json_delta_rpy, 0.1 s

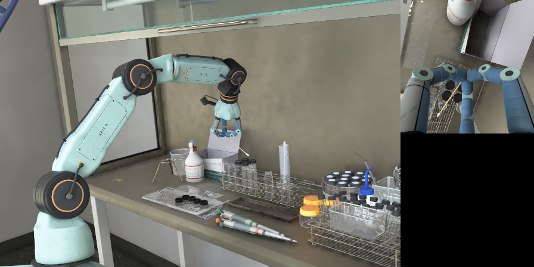R 471 -418 183, 39 16 -90, 58 -80 11, 1, tips 0 -9 132, 7 4 132, -7 4 132. Camera -1171 -459 536, 98 8 -20, 6 -99 -9

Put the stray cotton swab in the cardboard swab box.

{"arm": {"position": {"x": 21.5, "y": 7.8, "z": 5.7}, "rotation": {"roll": 1.3, "pitch": -2.0, "yaw": -0.2}}}
